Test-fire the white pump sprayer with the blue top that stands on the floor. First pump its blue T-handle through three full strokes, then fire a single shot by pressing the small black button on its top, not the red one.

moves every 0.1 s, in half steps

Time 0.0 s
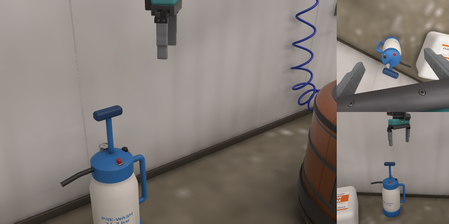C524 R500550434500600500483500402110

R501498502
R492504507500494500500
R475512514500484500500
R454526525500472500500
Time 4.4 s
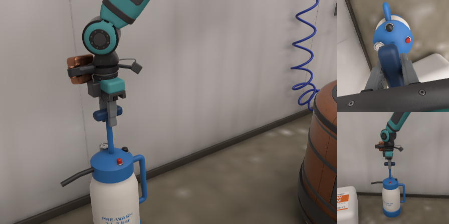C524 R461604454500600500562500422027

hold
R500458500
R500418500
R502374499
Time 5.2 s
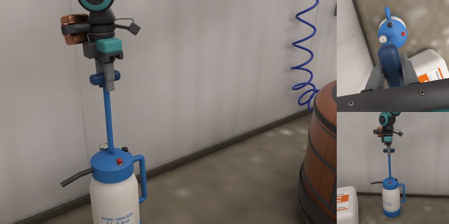C524 R461579453501600500562499422027

R501448502
R501514502
R500574500
R500618500
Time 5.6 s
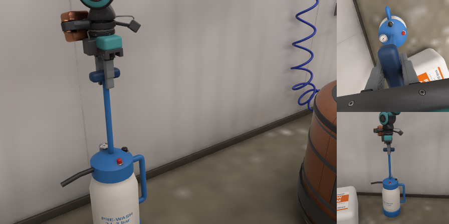C524 R461580454500600500562500422028

R500640500
R502636499
R502618499
R502582499
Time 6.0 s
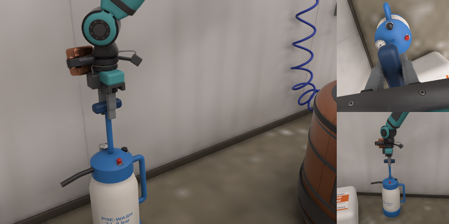C524 R461601454499600500562501422028

R502540499
R502474499
R502412499
R503366501
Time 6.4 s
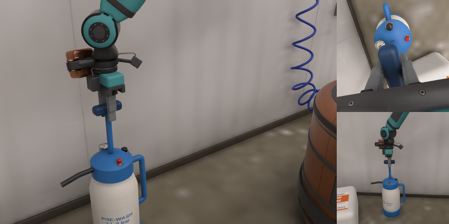C524 R461598453500600500562500421028

R503348501
R503356501
R502376499
R500412500
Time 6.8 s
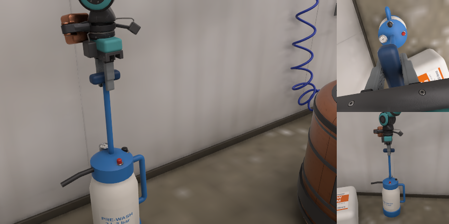C524 R461577453501600500562500422028

R500450500
R500516500
R501576502
R501620502
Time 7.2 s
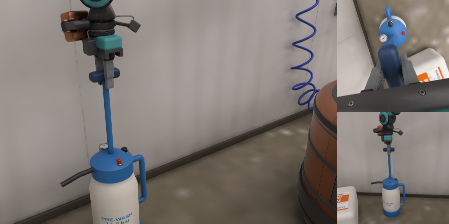C524 R461580454500600500562500422028

R500642500
R502636499
R502618499
R504582501
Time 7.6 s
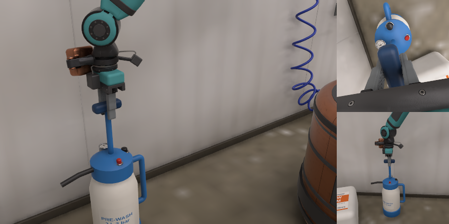C524 R461599454499600500562501422028

R504540501
R504474499
R502412499
R503366501
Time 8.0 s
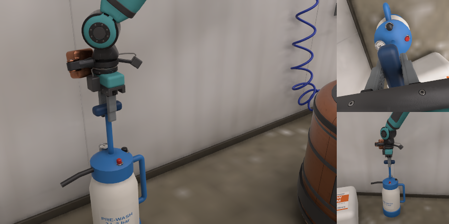C524 R461598453500600500562500421028

R503346501
R503356501
R502376499
R500412500
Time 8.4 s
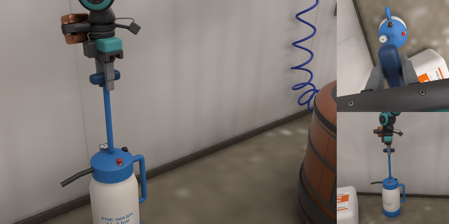C524 R461577453501600500562500422028

R500450500
R500516500
R501576502
R501620502
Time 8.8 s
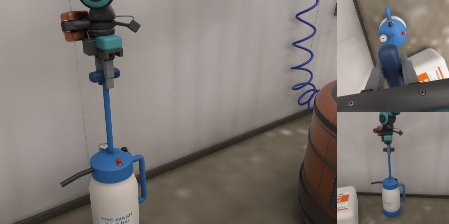C524 R461580454500600500562500422028

R501640502
R502630499
R504608499
R504576499
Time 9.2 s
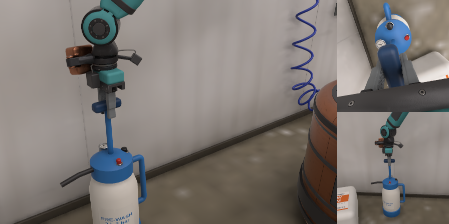C524 R461600454499600500562501422028

R504546501
R504524501
hold
hold
